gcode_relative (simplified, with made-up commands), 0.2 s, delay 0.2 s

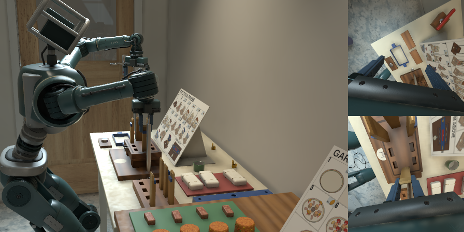R 386 -82 184, 0 0 -100, 100 -1 0, 28. L 439 383 306, 0 0 -100, 77 -63 0, 110. Base. Camera 39 -1617 658, 28 92 -26, 96 -28 3

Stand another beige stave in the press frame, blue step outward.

T1 G91 G1 X0.1 Y0.3 Z0.8 A0.1 B-0.2 C0.0 S42.5
